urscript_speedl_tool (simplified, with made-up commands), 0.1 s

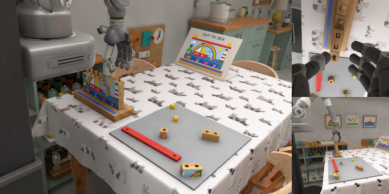R -96 377 1100, 3 100 4, 58 -5 82, 41, tips 0 -33 176, 30 32 178, 0 31 179, -30 31 178. Base. Camera 612, 3 43 90, 100 -8 0

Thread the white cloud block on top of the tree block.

speedl(in_tool([-0.212, 0.030, 0.010, 0.03, 0.06, -1.27]), a=5)
rq_move(186)
set_thumb([0.000, 0.000, 0.000])
set_index([0.000, 0.000, 0.000])
set_middle([0.000, 0.000, 0.000])
set_ring([0.000, 0.000, 0.000])
set_base([0.000, 0.000, 0.00])
